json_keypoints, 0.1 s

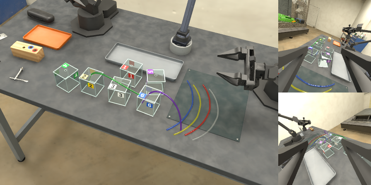R 244 -308 264, 40 90 -18, 87 -43 -23, 66. L 289 235 223, 31 -95 -8, -91 -32 28, 66. Camera 1035 320 826, -61 -31 -73, -49 87 3
{"right": {"points": [196.5, -416.1, 286.1, 206.8, -289.6, 274.2, 281.8, -326.8, 254.5]}, "left": {"points": [251.5, 349.0, 232.5, 250.2, 221.6, 235.4, 328.1, 249.3, 211.5]}}

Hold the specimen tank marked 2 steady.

{"right": {"points": [196.5, -416.1, 286.1, 208.3, -290.3, 273.8, 280.2, -326.0, 254.9]}}
